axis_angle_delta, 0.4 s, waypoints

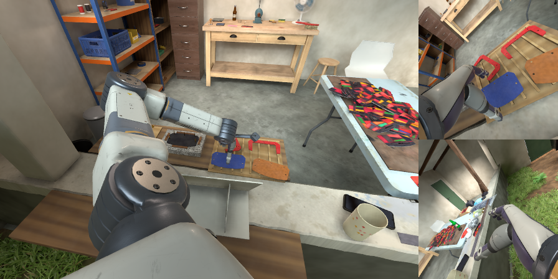R 496 -313 342, 69 66 -30, 69 -72 -1, 96, tips 15 -12 123, 21 106 124, 4 106 125, -13 107 122, -28 104 102. L 439 553 88, 0 -2 -100, -62 -79 1, 96, tips 15 12 123, 24 -105 124, 6 -106 125, -9 -40 66, -21 -39 60. Base. Head 62 41. Camera 89 75 678, 35 67 -66, 89 -46 0

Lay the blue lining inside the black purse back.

right position: 0.0 0.0 0.0
left position: 0.4 0.2 -5.8; rotation: 0.98 -0.20 0.05 0.8; thumb: 0.0 0.0 0.0; index: -0.1 0.0 0.0; little: 0.0 0.0 0.0
base: 0.0 0.0 0.0
